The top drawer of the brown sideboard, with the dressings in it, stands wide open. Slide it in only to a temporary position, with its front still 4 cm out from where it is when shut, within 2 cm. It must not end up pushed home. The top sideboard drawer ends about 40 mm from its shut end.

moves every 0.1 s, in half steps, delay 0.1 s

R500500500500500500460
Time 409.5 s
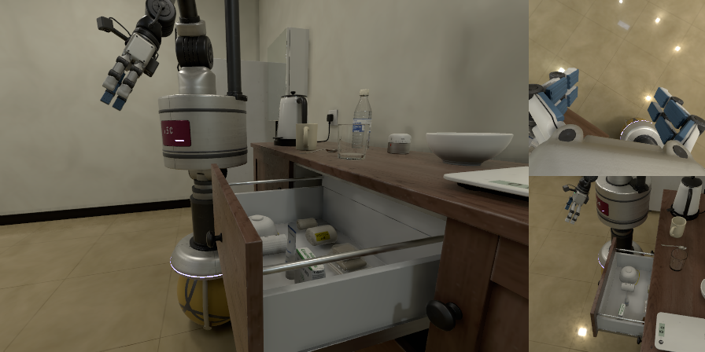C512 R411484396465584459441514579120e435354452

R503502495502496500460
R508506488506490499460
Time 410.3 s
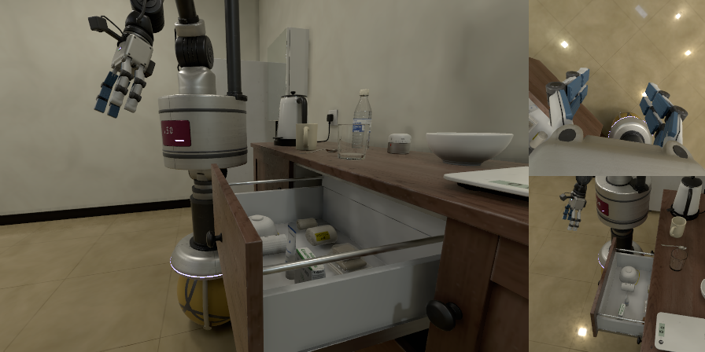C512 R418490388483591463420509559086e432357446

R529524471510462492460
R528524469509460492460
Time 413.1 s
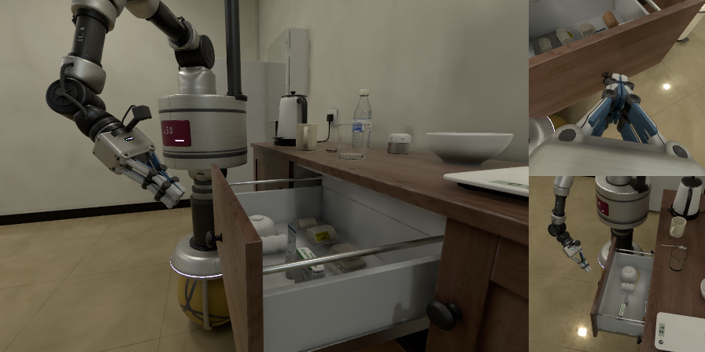C512 R456534363574567488472514405000e417418408

R531526500481466488500
R531526502481468488500
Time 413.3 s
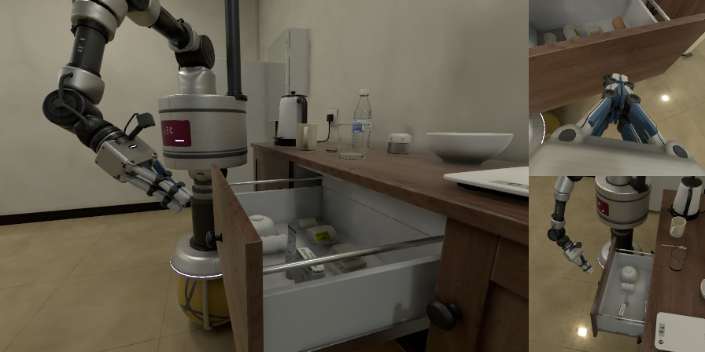C512 R459536363578563493484509402000e418424407

R527522500483472489500
R521516502488478492500
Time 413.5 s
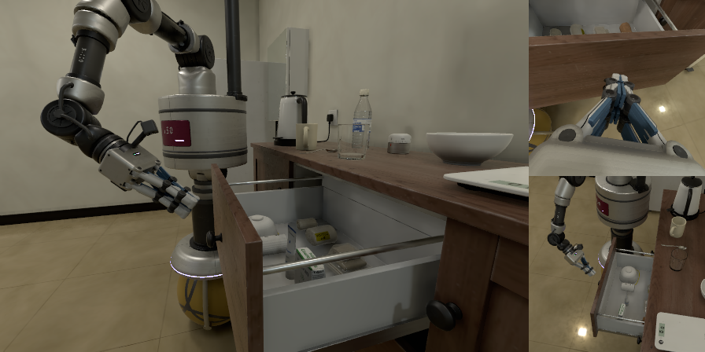C512 R462539363580559497494503400000e419430406

R513508501493484495500
hold
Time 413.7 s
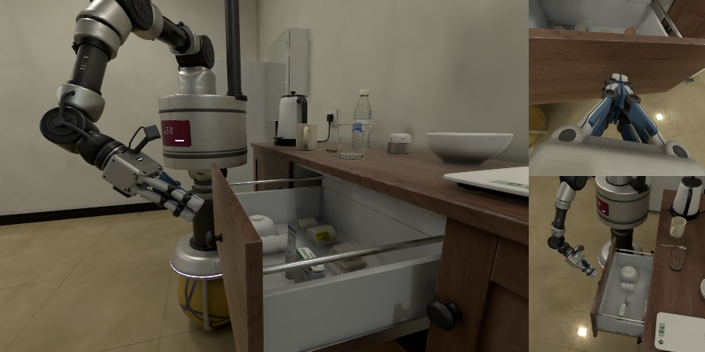C512 R463540363582558501500501400000e420433406

hold
R500500498
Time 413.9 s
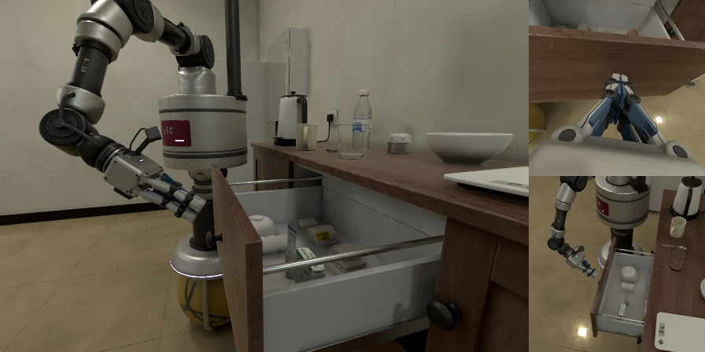C512 R464540364582558501501500400000e420434406

hold
R504500499
R515500505
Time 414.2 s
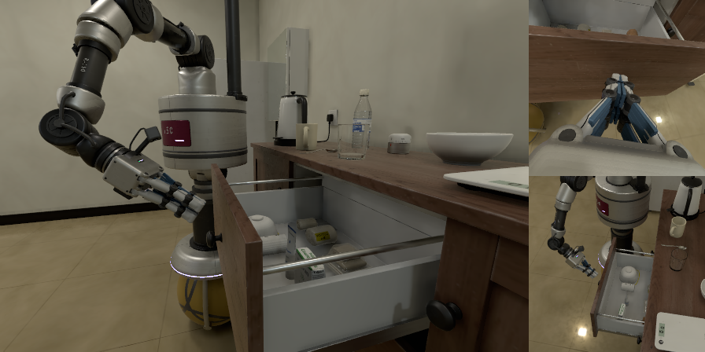C512 R464540363582558501501500400000e420434406

R531500510
R537500512
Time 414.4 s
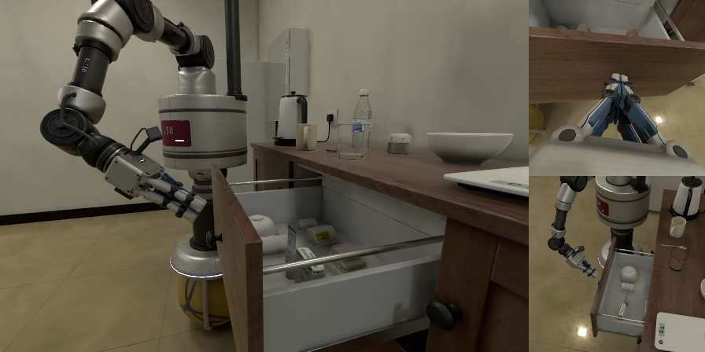C512 R466540364582558501501500400000e421433406

R541500512
R544500513
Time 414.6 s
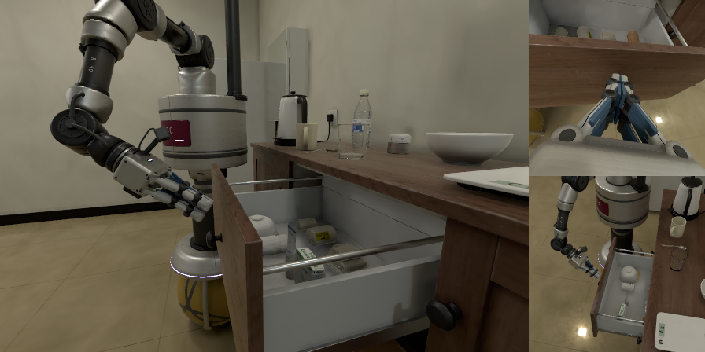C512 R470540365582558501501500400000e424432405

R552500515
R576500523
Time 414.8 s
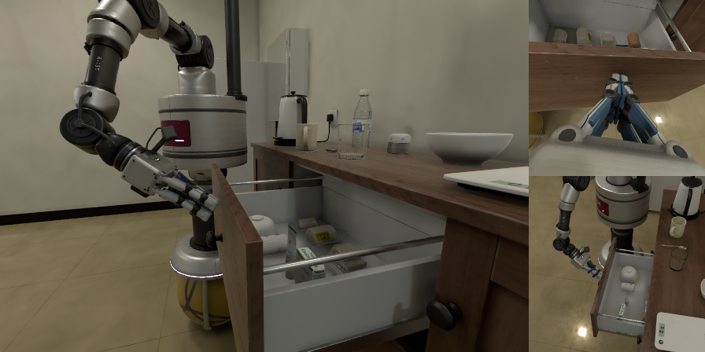C512 R471540366581558500500500400000e426431405

R592500527
R598500528
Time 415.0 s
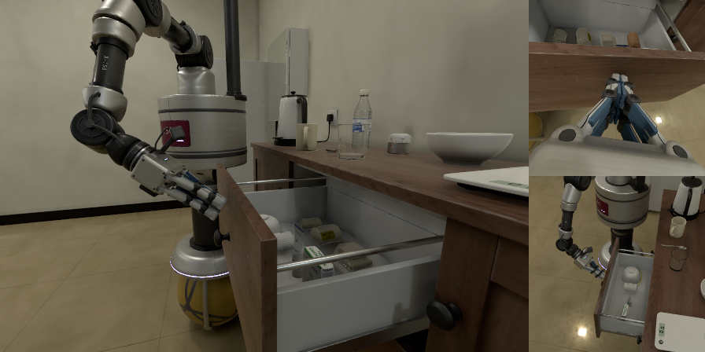C512 R478540367581558500500500400000e430429405

R602500529
R607500530
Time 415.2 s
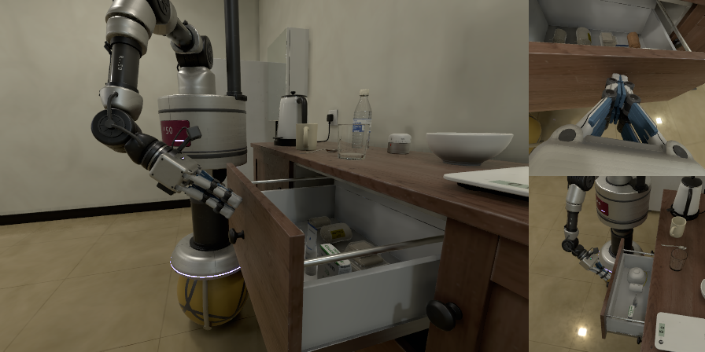C512 R486540370581558500500500400000e436428405

R609500530
R607500530
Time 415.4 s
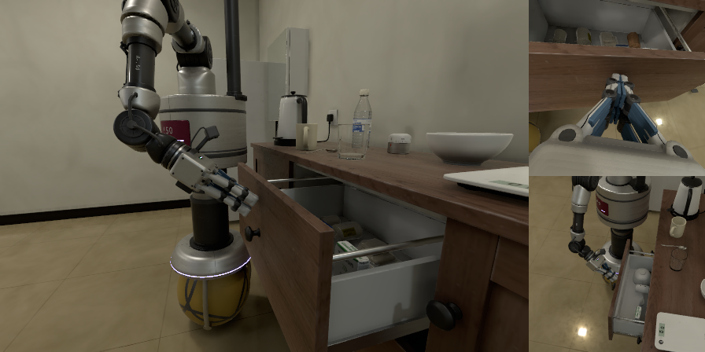C512 R495540372581558500500500400000e443427405

R606500528
R604500529
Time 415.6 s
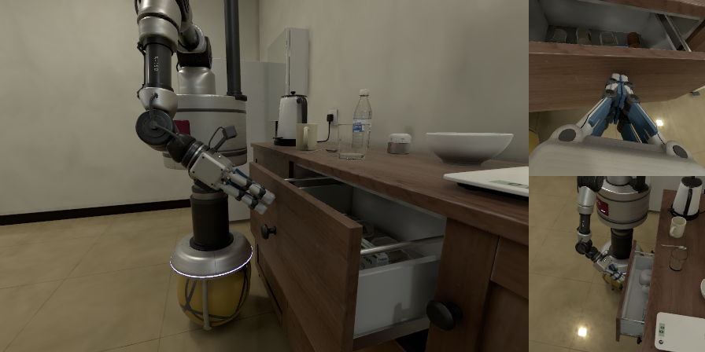C512 R504540375581558500500500400000e449426406

R598500526
R585500523
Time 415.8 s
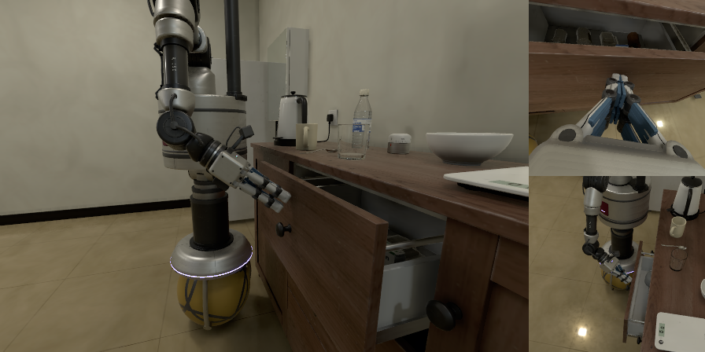C512 R512540377581558500501500400000e456426407

R574500519
R561500516
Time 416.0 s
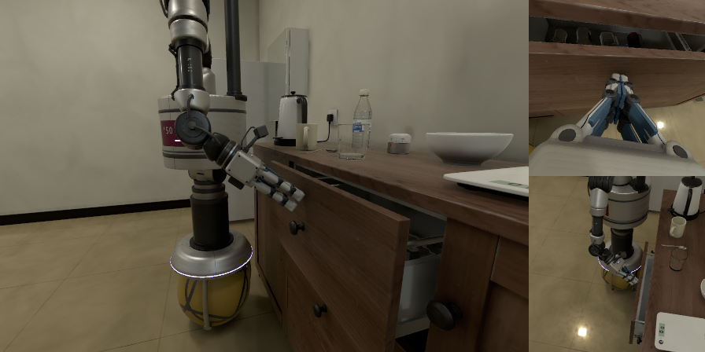C512 R519540379581558501501500400000e460426408

R548500512
R532500507
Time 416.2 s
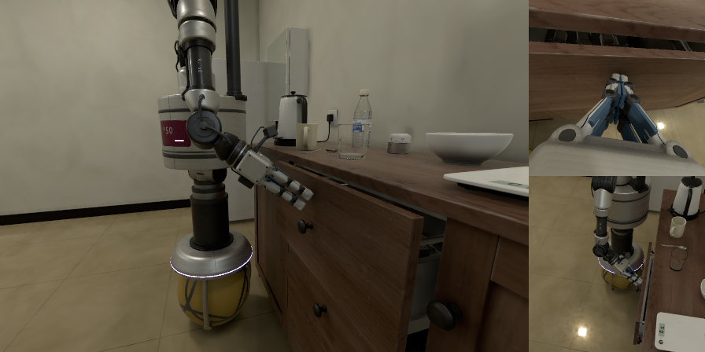C512 R523540380581558501501500400000e463426409

hold
hold
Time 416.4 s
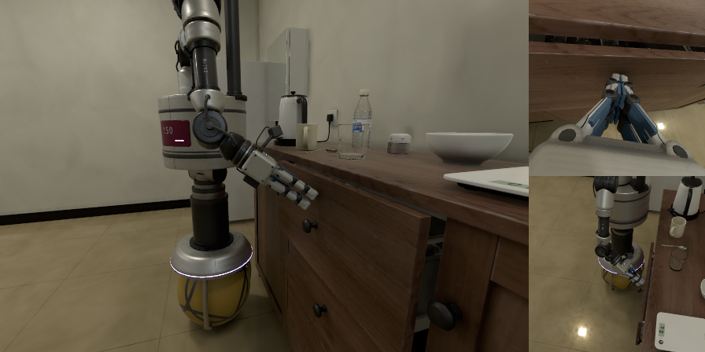C512 R524540381581558501501500400000e463426409

R513500501500500498540
R500500498500500498540
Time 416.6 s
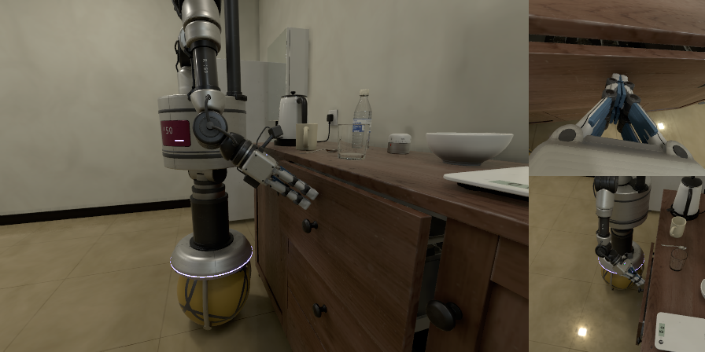C512 R524540381581558501501500400000e463426409

R478498490500500498540
R445494483500500500540
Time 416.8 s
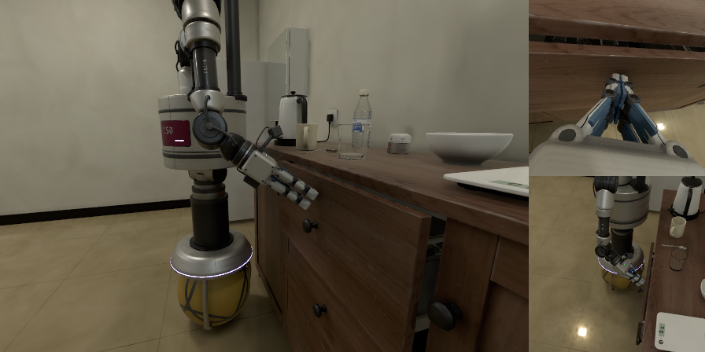C512 R524540380582557501501500400005e462427408

R415490475500500500540
R404484471500500500540
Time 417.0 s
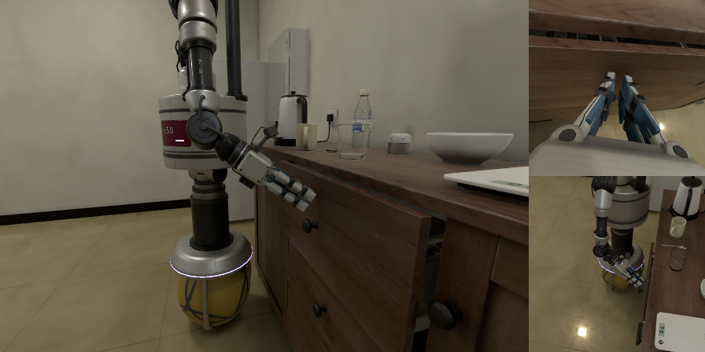C512 R517539379582557500501500400023e456426407

R406478471500500500540
R410470472500500500540
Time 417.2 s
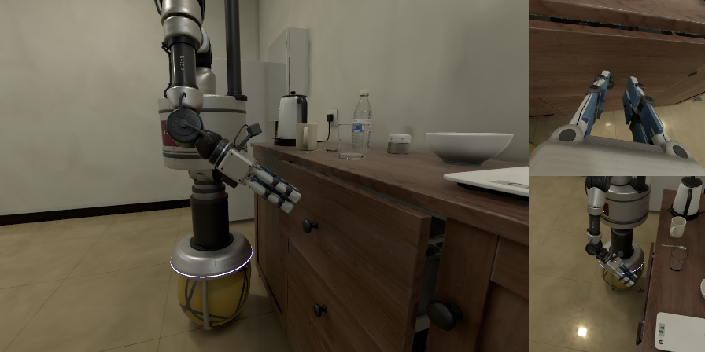C512 R508538376582557500501500400041e449424406

R413466476500500500540
R430468480500500500540
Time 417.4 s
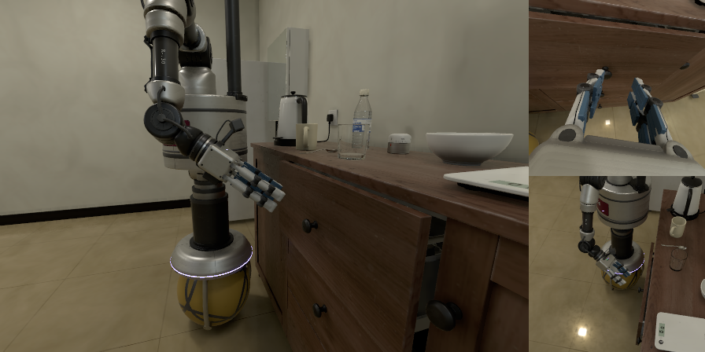C512 R499534373582557500500500400059e442422405

R452474486500498500540
R476486493500498502540
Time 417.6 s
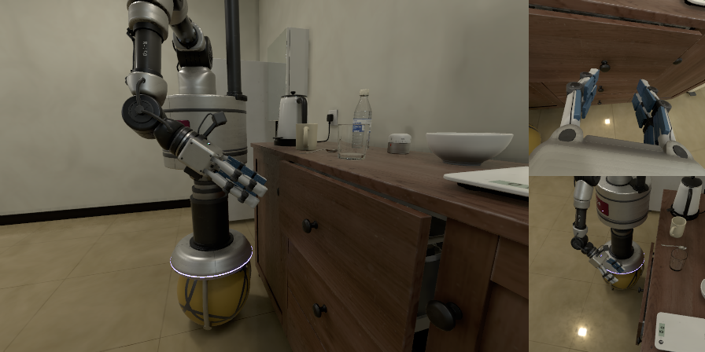C512 R492531371582557500500500400077e438420406

R491494496500500500539
hold
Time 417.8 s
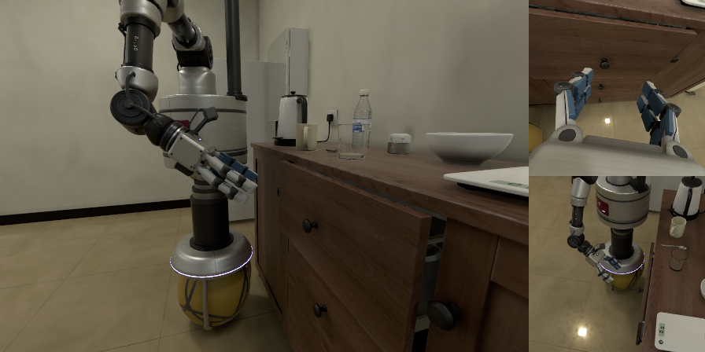C512 R490530371582558501501500400094e437419406

hold
hold
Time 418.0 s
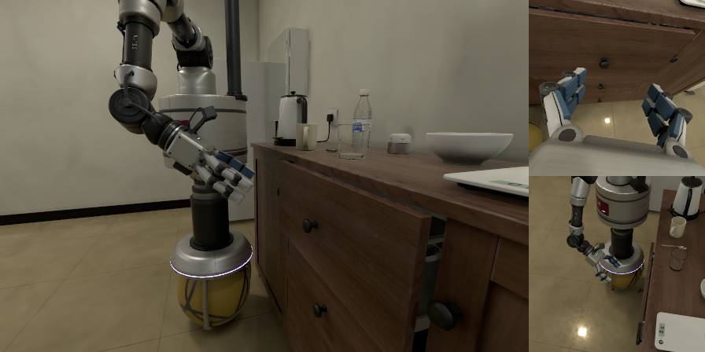C512 R490530371582557500501500400111e437419406

hold
hold
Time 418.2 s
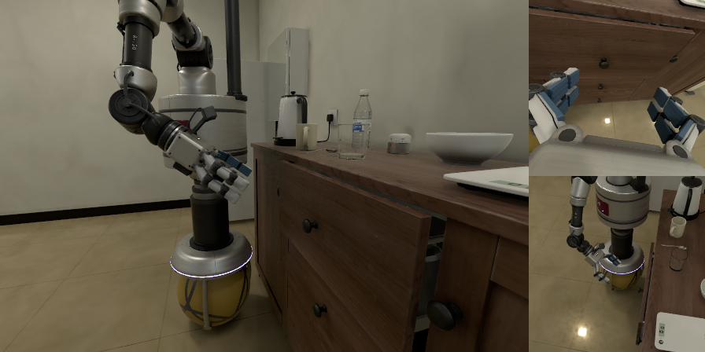C512 R490530371582557500501500400120e437419406

hold
hold
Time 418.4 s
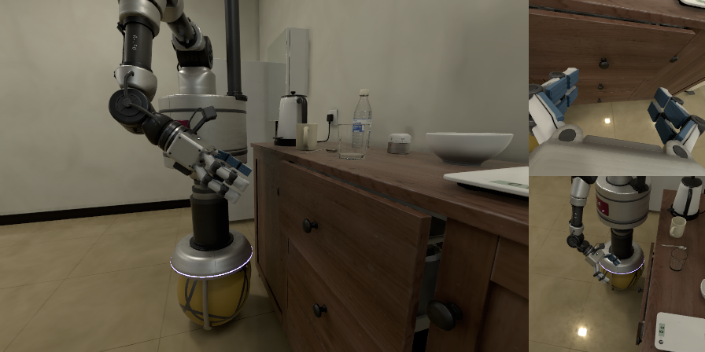C512 R490530371582557500501500400120e437419406

hold
hold
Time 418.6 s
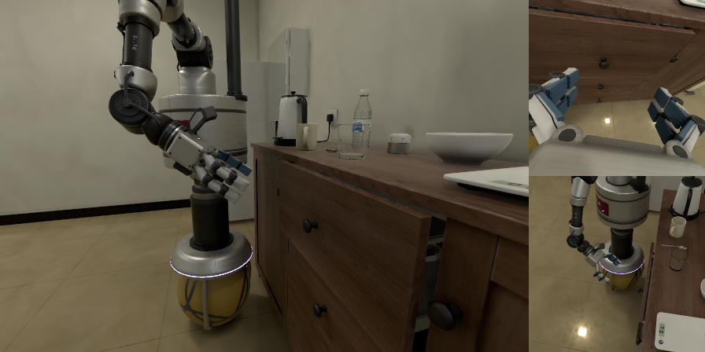C512 R490530371582557500501500400120e437419406

hold
hold
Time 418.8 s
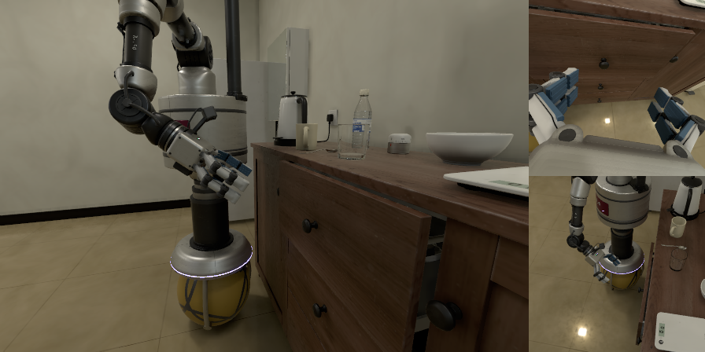C512 R490530371582557500501500400120e437419406

hold
hold
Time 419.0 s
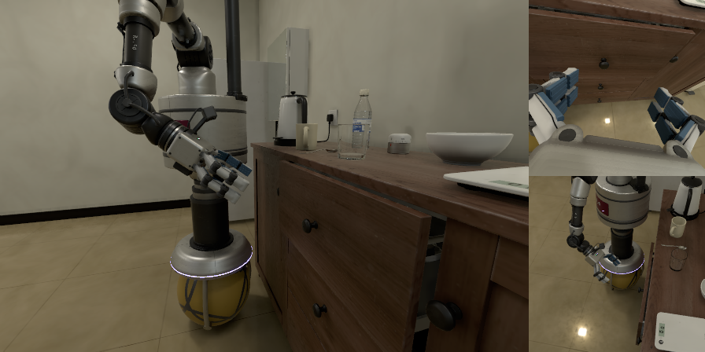C512 R490530371582557500501500400120e437419406

done
